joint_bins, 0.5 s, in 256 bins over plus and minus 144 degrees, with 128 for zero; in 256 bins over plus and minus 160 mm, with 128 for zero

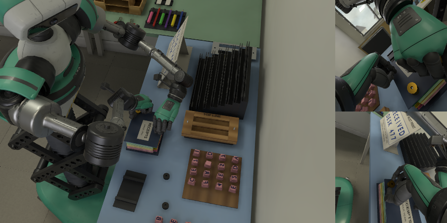R joints 100 22 -124 126 -146 44 -106, 304 66 61, -1 -1 -100, 54 84 -1, 14, tips 18 25 106, 18 64 106, 7 43 70, -10 40 62, -21 40 56. L joints 44 30 -52 91 100 -73 -73, 396 -16 77, -11 -33 -94, 33 88 -34, 0, tips 15 -44 117, 24 -50 126, 4 -43 122, -10 -42 60, -21 -40 54. Torso joints 273. Base. Camera 562 -762 1184, -11 60 -79, 98 18 0

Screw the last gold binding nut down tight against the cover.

127 129 129 128 128 129 127 0 128 136 126 129 123 126 128 128 125 128 128 126 129 128 126 128 128 128 128 128 128 128 1 128 128 128 128 128 128 128 128 128 128 128 128 128 128 128 128 128 128 128
